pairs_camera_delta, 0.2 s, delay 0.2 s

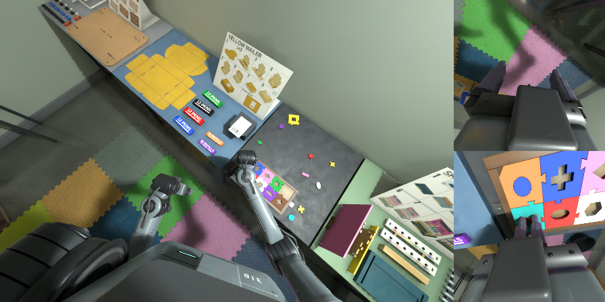R 79 95 813, 0 32 95, 75 63 -21, 13. L -228 189 755, 0 31 95, 96 27 -9, 94. Base. Camera 834, 0 -31 -95

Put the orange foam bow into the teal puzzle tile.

R: position x=+0 y=+2 z=+6 | base forward=+0 left=+0 turn_left=+0.0
